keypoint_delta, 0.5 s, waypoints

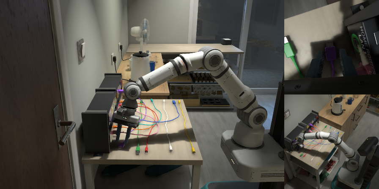R -94 589 974, -22 96 -20, -95 -16 27, 30. Base. Camera 624, 0 36 93, 100 1 0

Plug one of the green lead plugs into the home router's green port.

R498522503505500500504501498
